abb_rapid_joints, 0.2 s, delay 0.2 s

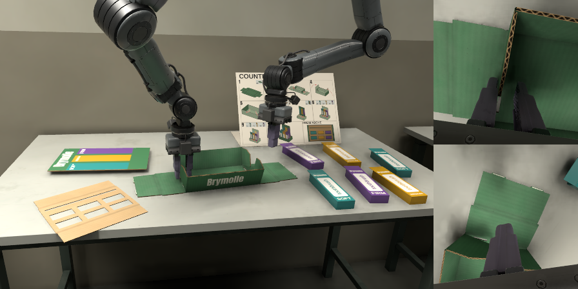R joints -15 28 -50 109 -35 -75 2, 135 -89 100, -4 3 -100, -100 5 4, 0. L joints 32 34 -89 84 -45 -41 -91, 286 167 28, 0 -1 -100, -54 -84 0, 25. Torso joints 678. Base. Camera -410 855 481, 60 -72 -34, -76 -65 3
T_ROB_R: MoveAbsJ [-14.8,28.4,-49.7,108.9,-35.0,-75.1,2.1], vmax, fine, tool0;
T_ROB_R: g_MoveTo 0.0;
T_ROB_L: MoveAbsJ [31.9,33.8,-88.8,84.0,-44.9,-40.6,-90.9], vmax, fine, tool0;
T_ROB_L: g_MoveTo 24.6;
Set_torso [678.3];
Set_base [0.0,0.0,0.0];

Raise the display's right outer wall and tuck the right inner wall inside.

T_ROB_R: MoveAbsJ [-8.5,35.9,-60.7,110.1,-34.3,-70.6,-5.6], vmax, fine, tool0;
T_ROB_L: MoveAbsJ [32.4,34.1,-88.0,85.8,-47.0,-41.5,-89.2], vmax, fine, tool0;
T_ROB_L: g_MoveTo 6.2;
Set_base [0.1,0.0,0.0];
